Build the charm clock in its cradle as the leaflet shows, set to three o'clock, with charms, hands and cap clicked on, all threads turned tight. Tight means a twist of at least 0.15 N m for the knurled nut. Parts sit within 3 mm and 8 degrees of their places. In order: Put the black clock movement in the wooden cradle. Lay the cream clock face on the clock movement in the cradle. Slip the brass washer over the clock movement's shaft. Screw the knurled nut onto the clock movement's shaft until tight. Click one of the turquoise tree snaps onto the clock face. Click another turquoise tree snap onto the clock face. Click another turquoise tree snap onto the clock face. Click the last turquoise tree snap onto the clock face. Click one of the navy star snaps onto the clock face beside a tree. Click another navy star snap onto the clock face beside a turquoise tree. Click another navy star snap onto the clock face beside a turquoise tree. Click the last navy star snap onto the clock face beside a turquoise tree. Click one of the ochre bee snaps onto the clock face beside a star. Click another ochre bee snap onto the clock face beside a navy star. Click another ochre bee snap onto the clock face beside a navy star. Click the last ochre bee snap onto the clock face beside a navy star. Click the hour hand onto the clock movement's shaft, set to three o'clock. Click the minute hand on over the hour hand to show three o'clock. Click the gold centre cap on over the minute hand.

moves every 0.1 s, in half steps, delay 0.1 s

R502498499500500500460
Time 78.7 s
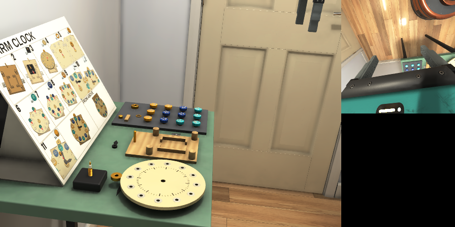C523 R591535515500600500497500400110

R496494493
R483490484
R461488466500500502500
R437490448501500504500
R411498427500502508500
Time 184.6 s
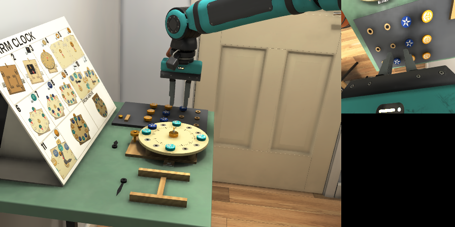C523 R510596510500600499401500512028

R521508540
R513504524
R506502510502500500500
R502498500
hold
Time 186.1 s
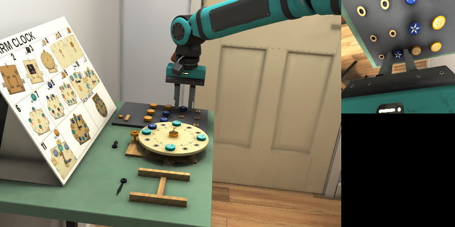C523 R512601515500600500401500512028

hold
hold
R502498499
R502488499
R502474499
R504462483
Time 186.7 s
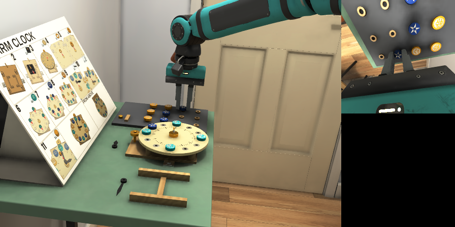C523 R512600515500600500401500512019

R509462453
R514466417
R518472385
R522476367
R524480360
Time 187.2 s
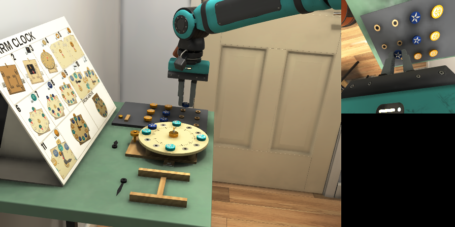C523 R514593501500600500401500512019

R523484364
R520488373
R519494389
R516500407
R512502425
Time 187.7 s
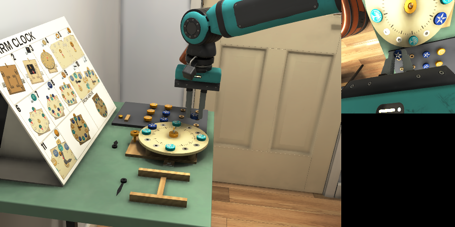C523 R518591475500600501401500512019

R510504443
R507502463
R505500481
hold
hold
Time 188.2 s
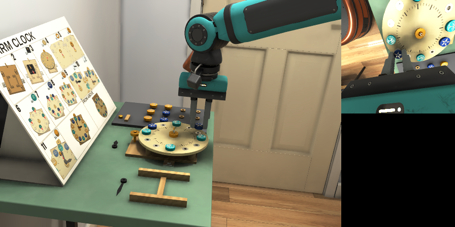C523 R520592465500600500401500512019

hold
R501502496
R501506496
R501510496
R500512498
R500514498
